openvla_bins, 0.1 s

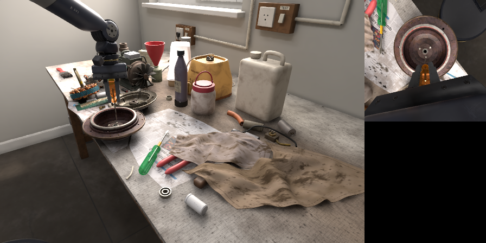R -242 -80 834, 4 95 30, -98 10 -18, 19. Base. Camera 461, 0 -87 -49

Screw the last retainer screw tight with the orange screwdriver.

128 128 128 127 139 135 0 128 128 128
